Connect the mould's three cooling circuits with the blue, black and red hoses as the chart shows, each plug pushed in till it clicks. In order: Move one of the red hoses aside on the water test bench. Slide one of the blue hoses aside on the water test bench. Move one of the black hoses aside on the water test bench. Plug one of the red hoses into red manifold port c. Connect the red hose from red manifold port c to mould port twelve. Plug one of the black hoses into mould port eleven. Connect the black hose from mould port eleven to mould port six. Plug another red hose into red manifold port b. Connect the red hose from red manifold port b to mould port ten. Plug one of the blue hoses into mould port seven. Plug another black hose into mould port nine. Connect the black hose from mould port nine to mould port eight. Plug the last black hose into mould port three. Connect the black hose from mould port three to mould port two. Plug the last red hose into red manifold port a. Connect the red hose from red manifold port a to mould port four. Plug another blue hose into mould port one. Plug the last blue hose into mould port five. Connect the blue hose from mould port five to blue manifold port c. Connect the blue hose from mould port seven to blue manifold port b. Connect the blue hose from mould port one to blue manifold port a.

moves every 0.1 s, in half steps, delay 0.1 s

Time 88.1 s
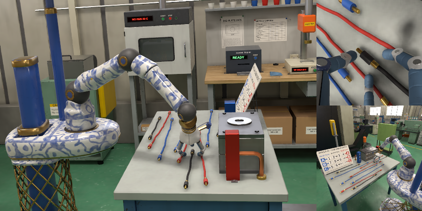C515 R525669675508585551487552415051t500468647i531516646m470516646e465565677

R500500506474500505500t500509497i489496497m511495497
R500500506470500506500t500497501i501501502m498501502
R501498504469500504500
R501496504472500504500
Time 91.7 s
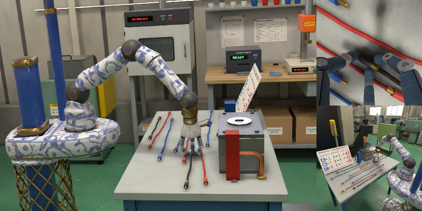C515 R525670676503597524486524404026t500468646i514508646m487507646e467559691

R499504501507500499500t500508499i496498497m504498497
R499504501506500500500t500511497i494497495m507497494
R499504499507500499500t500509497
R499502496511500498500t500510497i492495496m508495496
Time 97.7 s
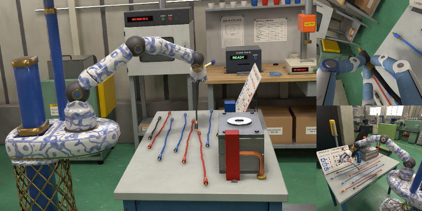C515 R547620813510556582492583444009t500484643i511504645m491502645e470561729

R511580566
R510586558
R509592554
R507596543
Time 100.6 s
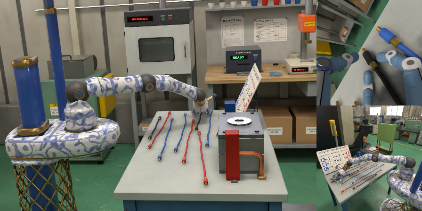C515 R550669835511556582493583445037t500472647i524511645m478510645e477606746

Ri506509502m496507502
Ri506509502m496508502
R501498499t500498500i508511502m493509502
R501486499i508511503m493510502
R499470499i507510503m493509502
R499458499i504506502m497504501
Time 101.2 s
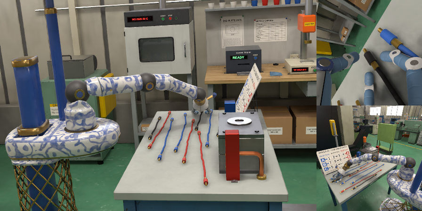C515 R550667835511556582493583445049t500471647i530519647m472518647e477602745

R500458500i497497500m501497500
R500468500i494493499m503495499
R500482500i494493498
R500492500m502497499
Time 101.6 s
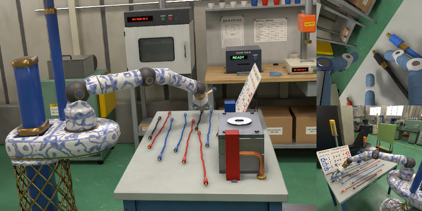C515 R550659835511556582493583445048t500470647i529518648m472517647e477597745

hold
hold
hold
R499478490t500498500i502501500m499501500
R498454480
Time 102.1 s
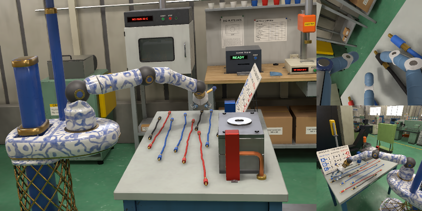C515 R550658835511556582493583445044t500470647i526515646m473515647e477595744

R498434469497498494500
R499422463493492490500
R497412459485480478500
R498414456479472468500
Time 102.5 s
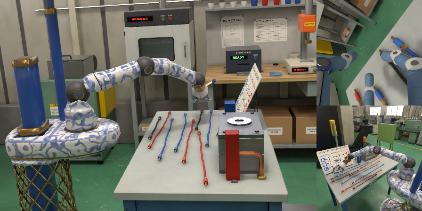C515 R550643828511558581500581442048t500468647i528516647m472516647e475579739

R497434446476466462500
R496460436475464464500
R498478423475462464500
R495492415476460465500
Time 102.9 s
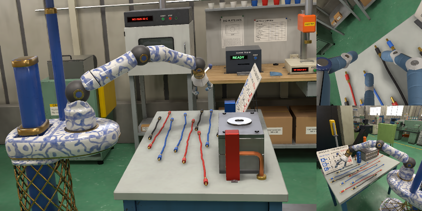C515 R549631815510568572537565433048t500468647i528516647m472516647e471567734

R494498413476460468500
R495500412474458469500
R495500412474456469500
R494498411476456471500
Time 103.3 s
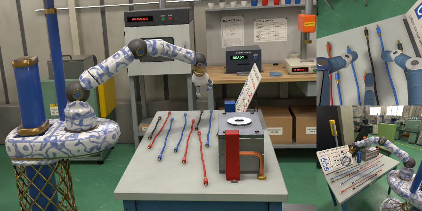C515 R548631796509578562570540440048t500468647i528516647m472516647e469560727

R495498409476454473500
R495500412477454475500
R497500414476454476500
R494498411477452478500
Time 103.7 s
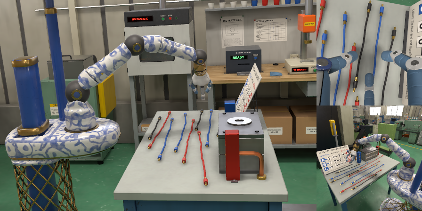C515 R547631777507586551592514463048t500468647i528516647m472516647e467555721

R494498411477450481500
R495500412477450481500
R497500414478450482500
R494500413478450485500
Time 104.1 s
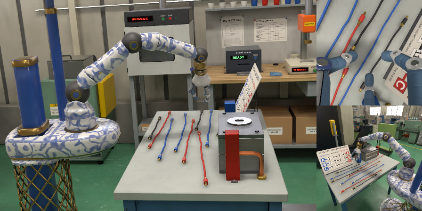C515 R546631757506592538600494499048t500468647i528516647m472516647e465552714

R495500412477450486500
R497498414478450488500
R495498415478448491500
R495500415478448493500
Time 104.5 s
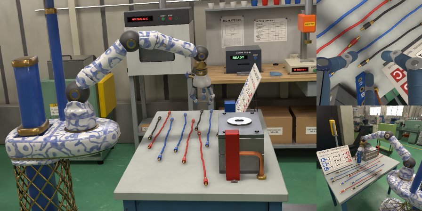C515 R545631738504597524592486538048t500468647i528516647m472516647e464550709

R495500415478448493500
R495498412479446495500
R495498412479446498500
R497500414479448501500
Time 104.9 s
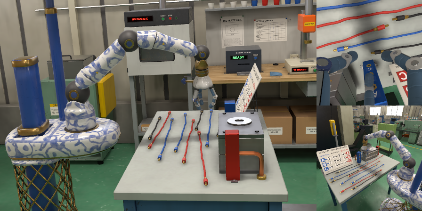C515 R543631718502599510568491573048t500468647i528516647m472516647e463550704

R495500415480448502500
R494500413480446502500
R494500413480446505500
R494500413481448506500
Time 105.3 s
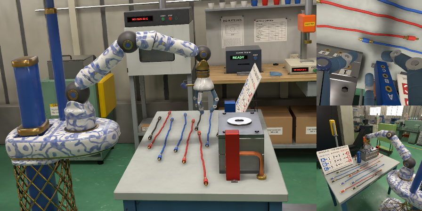C515 R542631699501600496534504594048t500468647i528516647m472516647e463550699

R495500409481454506500
R494500408484460506500
R495500415490476504500
R496498428
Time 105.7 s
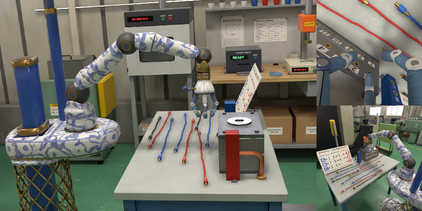C515 R541631678499599484501516599048t500468647i528516647m472516647e462552693

R497498446
R496500463500500500500
R499500482
R500500494
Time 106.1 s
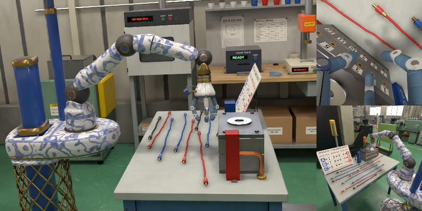C515 R540631668499599483500517599048t500468647i528516647m472516647e462553689

hold
hold
B500499500
B499495500
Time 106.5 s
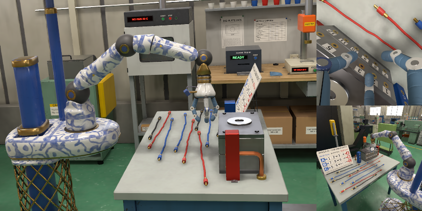C515 R541631667500599483500517599048t500468647i528516647m472516647e462553689

B497489500
B495481500
B492474500
B490468500
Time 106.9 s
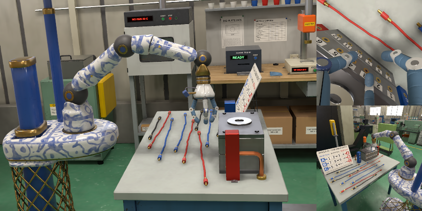C515 R538631660499599483500517599048t500468647i528516647m472516647e460553682

B489462499
B488457499
B487454500
B486453500
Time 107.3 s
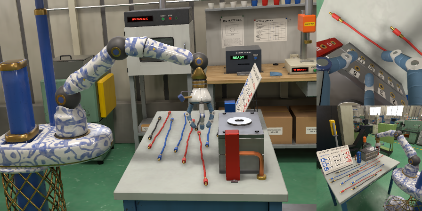C515 R532631641500599483500517599048t500468647i528516647m472516647e454553664

B486453499
B487454499
B488457500
B489461500
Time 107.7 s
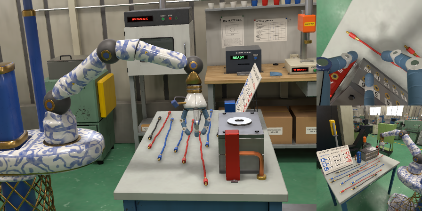C515 R526631621500599483500517599048t500468647i528516647m472516647e447553644

B490466500
B492473500
B494481499
B496488500
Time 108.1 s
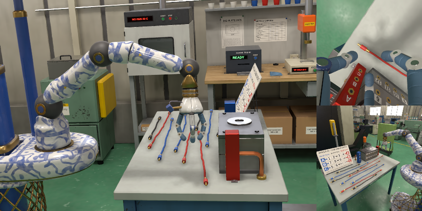C515 R522631609500599483500517599048t500468647i528516647m472516647e443553632

hold
hold
hold
hold
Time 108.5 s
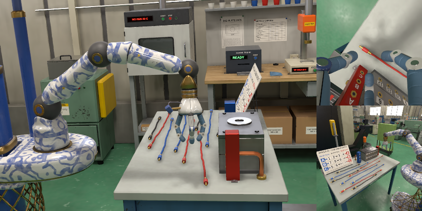C515 R521631608499599483500517599048t500468647i528516647m472516647e443553631

R507516499
R518536499
R528552498
R533562497
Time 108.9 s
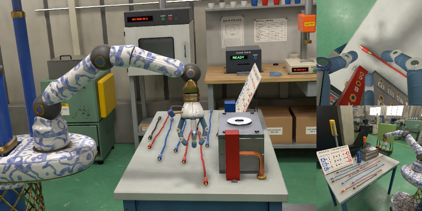C515 R525638608499599483500517599048t500468647i528516647m472516647e447558630

R536572497
R538576497
R536568497
R528556498
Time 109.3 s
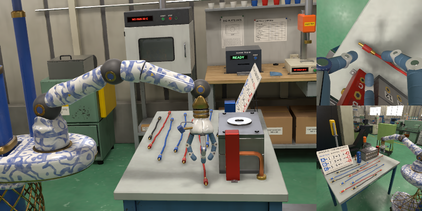C515 R533654607499599483500517599048t500468647i528516647m472516647e455573630

R520540498
R514528498
R507514499
R503504500499498499500
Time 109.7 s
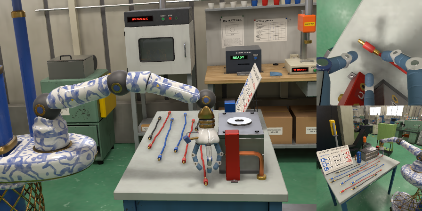C515 R536660607499599483500517599048t500468647i528516647m472516647e458581631

hold
hold
R492510497501504499500
R485520495501506499500
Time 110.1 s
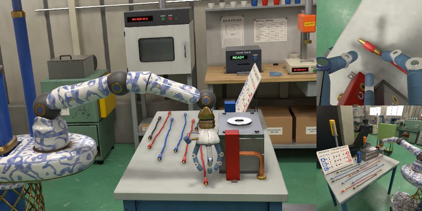C515 R535661607500599483501517599048t500468647i528516647m472516647e458580630

R485526495499506499500
R489530497499506499500
R494526500
R497516500
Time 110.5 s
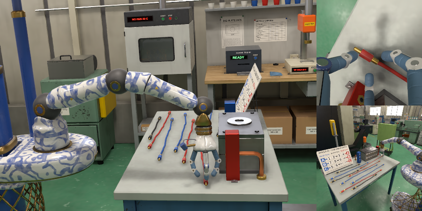C515 R533667606500598483505517598048t500468647i528516647m472516647e457579630

R499506501
hold
hold
R500502500
R500508500
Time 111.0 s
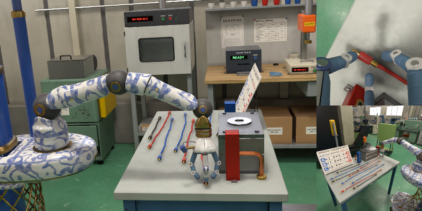C515 R533668606500598483505517598048t500468647i528516647m472516647e457579629

R501512499
R501510499
R499510501
hold
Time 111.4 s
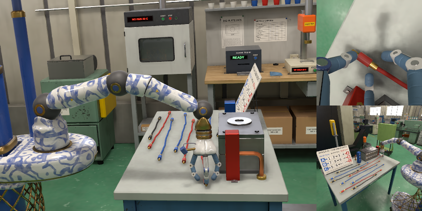C515 R533670606500598482505518598049t500467647i528516646m472516647e458580629

R500508503
hold
Ri499500500
R499508501
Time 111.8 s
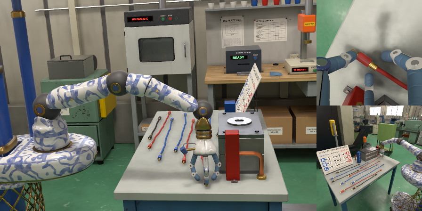C515 R533670606500598482505518598049t500467647i528516646m473516646e458581630

hold
R499510501t500502499
hold
Rt500503500i499500501
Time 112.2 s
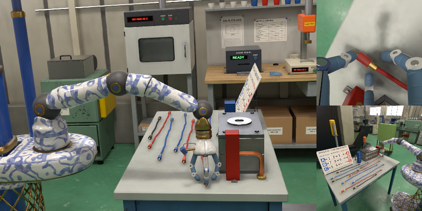C515 R533670606500598482505518598048t500467646i528516646m472515646e458580630

Rt500503500
hold
Rt500504500
hold
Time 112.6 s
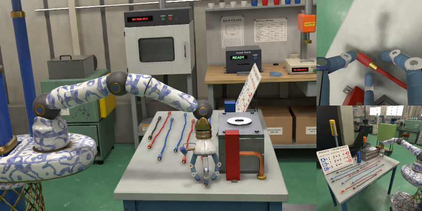C515 R533670606500598482505518598048t500467647i527516647m472516647e458581630

Rt500501500i495497500m505498500
R501510501499500501500t500499500i490495500m510495500
R501510501496500501500t500498500i489494500m510494500
R500508500493500501500i489495500m510495500
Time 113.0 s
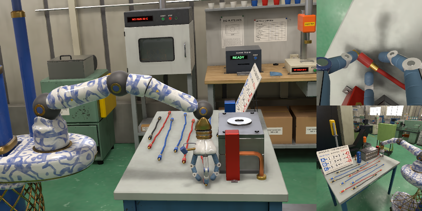C515 R533670607500598481505519598037t500467647i520511647m479511646e458581631

R499508499493500501500i489495500m510495500
R499506499494500503500t500502500i499500500m501500500
R499506501494498503500t500507499i496498498m504498498
R500506500493498501500t500511497i494496495m506497495
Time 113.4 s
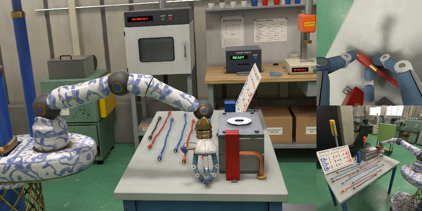C515 R533670607499597476504524597026t500468647i513508646m486508646e459581633

R500504500493500501500t500511497i493496495m507496496
R499504501494500500500t500510497i492495496m507496497
R499502501493500501500
R500500503487500501500
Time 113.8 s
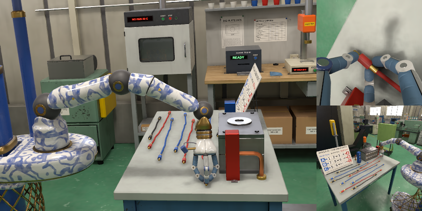C515 R533671607499596471504529596023t500470646i512508645m487507645e459581635

R500500503480500502500m507496497
R498498504474500502500
R498498504469500502500
R501498504466500501500
